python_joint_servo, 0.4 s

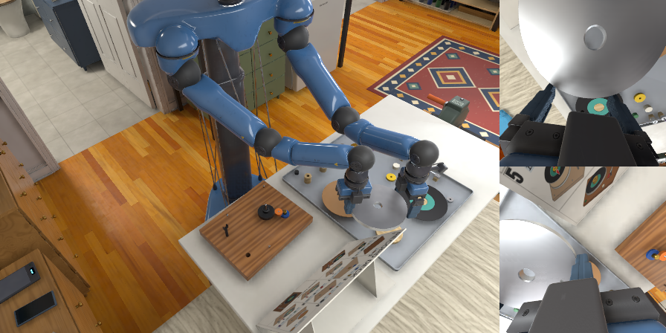R joints -30 57 54 -4 -112 51, 642 85 142, 3 -5 -100, -39 -92 4, 0. L joints 3 56 57 -2 -113 -116, 713 258 146, 1 3 -100, -92 38 0, 94. Torso joints 606. Base. Camera 1136 -466 1109, -62 27 -73, 46 89 -6
right.servo_j([-0.515, 0.999, 0.950, -0.065, -1.948, 0.895])
right.gripper.move(0.000)
left.servo_j([0.058, 0.982, 1.000, -0.027, -1.969, -2.030])
left.gripper.move(0.094)
torso.move(0.606)
base.move(0.000, 0.000, 0.000)

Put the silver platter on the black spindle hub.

right.servo_j([-0.520, 1.002, 0.963, -0.045, -1.932, 0.905])
left.servo_j([0.053, 0.978, 1.012, 0.003, -1.988, -2.024])
base.move(-0.109, 0.001, -0.101)
